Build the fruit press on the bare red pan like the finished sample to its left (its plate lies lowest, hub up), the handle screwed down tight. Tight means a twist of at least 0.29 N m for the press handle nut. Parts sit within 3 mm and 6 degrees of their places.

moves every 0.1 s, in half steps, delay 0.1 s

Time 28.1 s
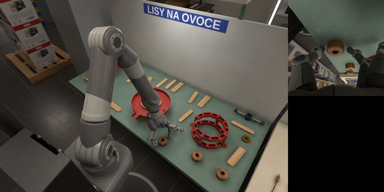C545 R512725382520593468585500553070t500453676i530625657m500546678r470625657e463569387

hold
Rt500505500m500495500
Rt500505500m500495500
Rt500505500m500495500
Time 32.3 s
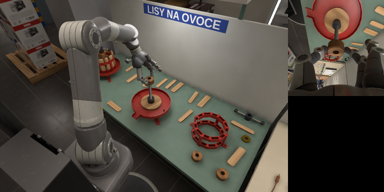C545 R497662448533593482547500588050t500462676i530596676m500535678r470598675e448558373

R500530500
R500544500
R500556500
R500564500
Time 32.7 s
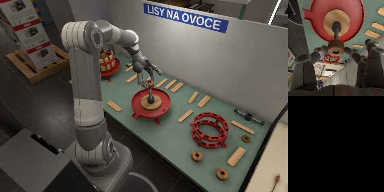C545 R497671448533593482547500588050t500462676i530596676m500535678r470598675e448560376

R501568498
R500570497
R498568499
R500558500
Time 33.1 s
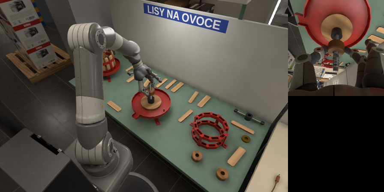C545 R497684448533593482547500588050t500462676i530596676m500535678r470598675e449564383

R500548500
R500534500
R500520500
R500508500
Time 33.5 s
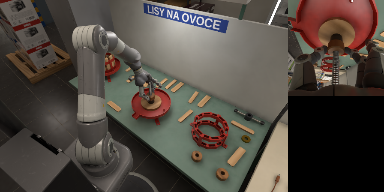C545 R497696448533593482547500588050t500462676i530596676m500535678r470598675e450568388

hold
hold
Rt500504499i500499500m500493499
Rt500499500i500499500m500499500
Rt500498500i500501500m500501500
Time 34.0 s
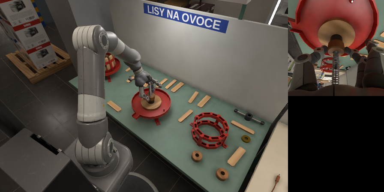C545 R497696448533593482547500588050t500462675i530595676m500536678r470598675e450568389

Rt500497500i500501500m500503500
Rt500496500m500504500
Rt500492500i500508496m500508500r500508496
Ri500516491m500507500r500515491
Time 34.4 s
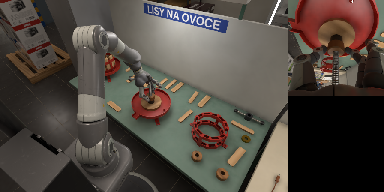C545 R497696448533593482547500588057t500459675i530596676m500539678r470598675e450568389

Ri500521487r500514491
Ri500518487r500511492
Ri500510492r500511492
Ri500505496m500501500r500511491
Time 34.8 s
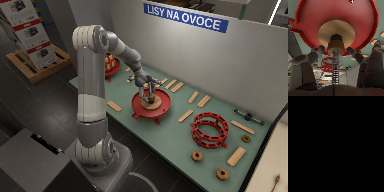C545 R497696448533593482547500588068t500453675i530618663m500545678r470614665e450568389

Ri500505496
Rr500505496
Ri500505496
Ri500503497
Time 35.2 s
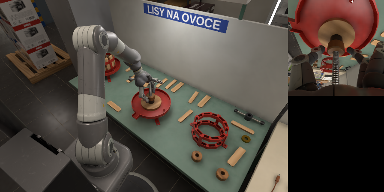C545 R497696448533593482547500588069t500453675i530622660m500545678r470624657e450568389

R501490498
R505470497i500503497
R526454483i500504496
R558452459502502501500
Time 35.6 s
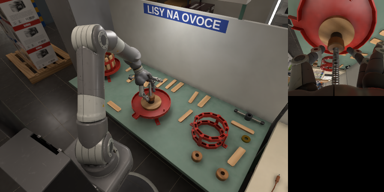C545 R498692448533593483547500588069t500453675i530621660m500545678r470625657e450567387

R583454443502504501500
R592456438500506503500
R590458434500506503500
R589464430
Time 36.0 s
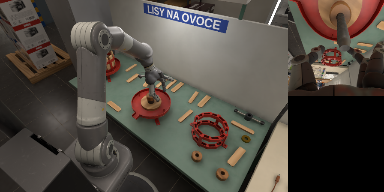C545 R516682435531594483550500587069t500453675i530622660m500545678r470625657e455561377

R585472424500504500500
R580480418499506502500
R578486414502506501500
R576494407502506501500
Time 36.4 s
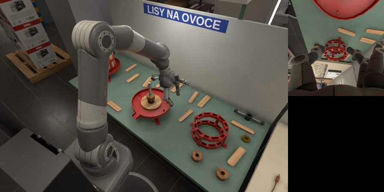C545 R534676418529594482553500585069t500453675i530622660m500545678r470625657e460557368

R571498403502506501500
R570500405
R570500405500504500500
R571500403500506503500
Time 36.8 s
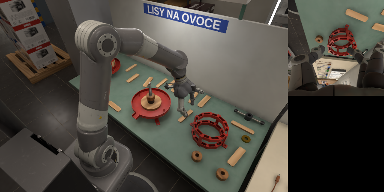C545 R550676396528595482555499583069t500453675i530622660m500545678r470625657e465555360

R571500403500506503500
R571498403500506500500
R571498403500504500500
R573498405502504501500
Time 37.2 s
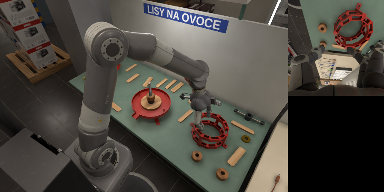C545 R566676375525595482559500581069t500453675i530622660m500545678r470625657e471555356

R571500403502506501500
R571500403502506501500
R565506408
R554518415500504500500
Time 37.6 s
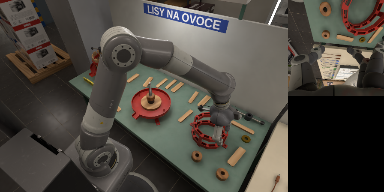C545 R581676353523596482562500578069t500453675i530622660m500545678r470625657e481558353

R539536429502506501500
R523556442
R502578456500504500500
R484596469500506500500
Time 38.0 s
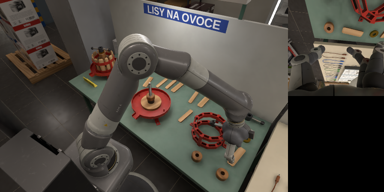C545 R589686338521596482564500576069t500453675i530622660m500545678r470625657e492563350

R475606477503506500500
R472606481503504500500
R475588483
R483560489500502500500
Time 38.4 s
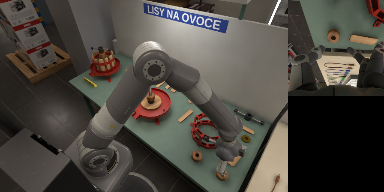C545 R584709333519597482567500574069t500453675i530622660m500545678r470625657e501569351

R489532494
R496512499
hold
hold
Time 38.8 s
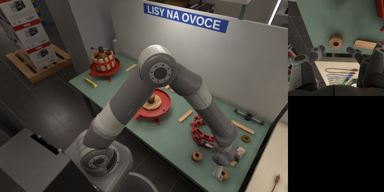C545 R582715331519597482568500573069t500453675i530622660m500545678r470625657e505573352

R500512500
R501528498
R503536500
R503534500
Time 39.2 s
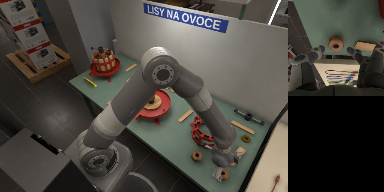C545 R582719331519597482568500573069t500453675i530622660m500545678r470625657e507574352

R500526500
R500518500
R500510500
hold
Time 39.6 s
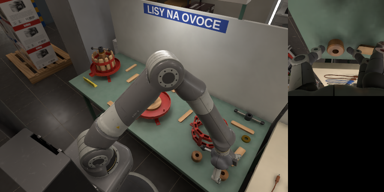C545 R582724331519597482568500573069t500453675i530622660m500545678r470625657e511578353

hold
Rt500504500i500503497m500496500
Rt500505500m500495500
Rm500495500
Rt500505500m500495500
Rt500505500m500495500
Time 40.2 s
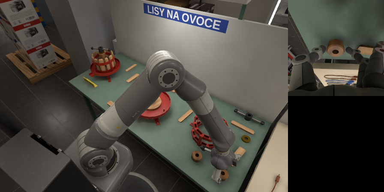C545 R582724331519597482568500573063t500456675i530621660m500542678r470625657e511578353

Rm500495500
Rt500504500m500495500
Rt500505500m500495500
Rm500495500
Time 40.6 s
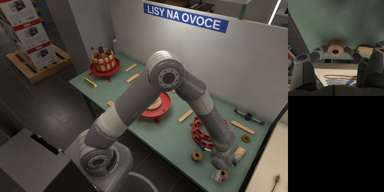C545 R582724331519597482568500573052t500460676i530621660m500536678r470625657e511578353

Rt500501500m500499500
Rt500503499i500502498m500494498r500499501
Rt500506499i500499501m500489497r500495505
R500498500t500508498i500495504m500486496r500492507
R500490500i500493506m500487497r500492507
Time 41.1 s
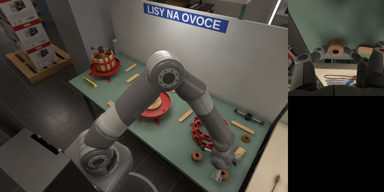C545 R582724331519597482568500573048t500462676i530619662m500533678r470623658e511578353

R502478501t500509498i500492506r500492506
R505460504i500493505r500491506e479480501
R509440507r500493505e472474501
R520416516502498501500i500499501m500487497r500492505e464466497
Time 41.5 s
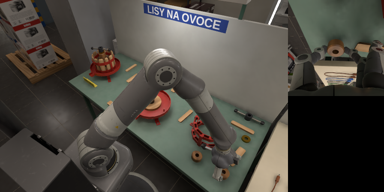C545 R583720332519596482568500573047t500463675i530610669m500533677r470612667e508576352

R530400524502496501500r500492505e461466497
R535394527499496502500e462470496
R536392528499496502500r500495502e468476495
R537390527500496500500
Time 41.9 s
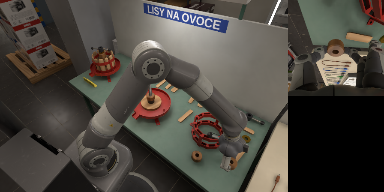C545 R589699336519597483566500575047t500463675i530608670m500533677r470604673e500568352

R539392525500496500500r500497501
R537392527500496500500r500495502
R535396530500496500500
R524404534500496500500
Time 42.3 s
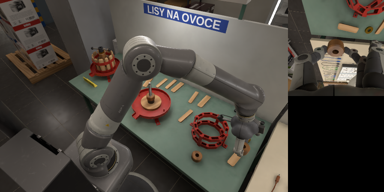C545 R597674342520597484564500577047t500463675i530608670m500533677r470599674e494564350

R509418540
R484440549499496502500
R461460559
R440480570500496500500
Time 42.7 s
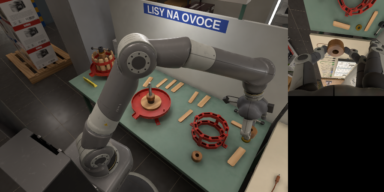C545 R599656351520597484561500579047t500463675i530608670m500533677r470596675e490562351

R425494576
R415500578500496500500
R412502579500496500500
R412504579499496502500
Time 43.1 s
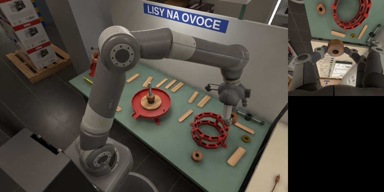C545 R583654368521597485559500581047t500463675i530608670m500533677r470596675e478556352

R413504582499496502500
R413504582502496501500
R414502580502496501500
R414502580499496502500
